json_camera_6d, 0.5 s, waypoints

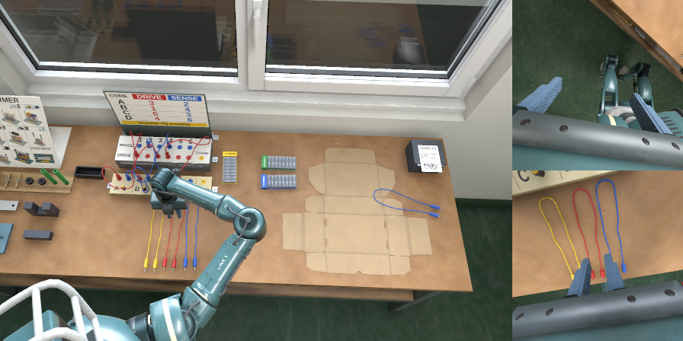R -277 149 1382, 0 57 82, 100 0 0, 23. L -721 382 1008, -1 45 89, 94 -30 16, 110. Base. Camera 2196, 1 -45 -89
{"right": {"position": [-0.277, 0.149, 1.382], "rotation": [-0.004, -0.823, 0.568, 1.000, -0.003, 0.002], "gripper": 0.023}, "left": {"position": [-0.721, 0.382, 1.008], "rotation": [-0.339, -0.843, 0.418, 0.941, -0.299, 0.160], "gripper": 0.110}, "base": [0.000, 0.000, 0.000]}

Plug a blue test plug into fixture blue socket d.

{"right": {"position": [-0.247, 0.290, 1.412], "rotation": [-0.030, -0.365, 0.930, 0.999, -0.022, 0.024], "gripper": 0.023}, "left": {"position": [-0.721, 0.382, 1.008], "rotation": [-0.339, -0.843, 0.417, 0.941, -0.299, 0.161], "gripper": 0.110}, "base": [0.000, 0.000, 0.000]}
